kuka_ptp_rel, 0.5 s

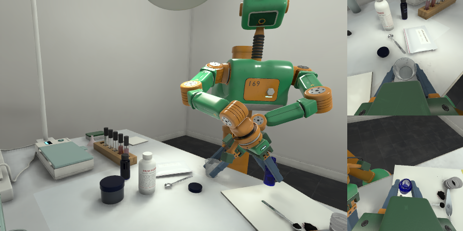R joints 66 34 -77 67 112 -73 -83, 392 -58 65, -17 62 -77, 96 27 0, 30. L joints 71 -9 -116 83 -142 27 -135, 289 -214 22, 13 -69 -71, -98 -18 -1, 49. Torso joints 744. Camera 899 -351 320, -98 1 -19, 0 100 4

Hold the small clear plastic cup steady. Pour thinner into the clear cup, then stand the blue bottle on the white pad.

R: PTP_REL {A1 -3.03, A2 -4.47, A3 -0.18, A4 -6.19, A5 -1.22, A6 2.05, A7 -3.52}
R: GRIP(27.3)
L: PTP_REL {A1 0.06, A2 -0.06, A3 -0.08, A4 -0.18, A5 0.21, A6 -0.18, A7 -0.10}
L: GRIP(47.5)
